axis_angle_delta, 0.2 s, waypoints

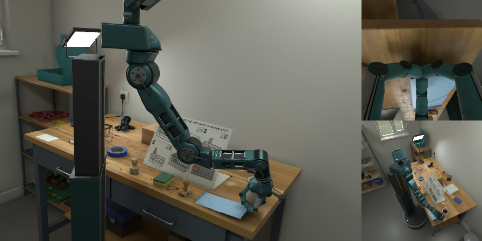R 528 -120 19, -24 7 -97, -92 -34 21, 0, tips 0 -6 137, 5 3 138, -9 5 135. Base. Camera 64 -1177 704, 14 95 -28, 99 -12 7

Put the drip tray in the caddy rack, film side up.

position: -0.2 0.1 2.2; rotation: 0.56 0.82 -0.12 4.2; gripper: 0.8; thumb: 0.0 1.6 -1.3; index: -2.2 -1.2 -2.2; middle: 1.8 -1.0 -1.6
base: 0.0 0.0 0.0
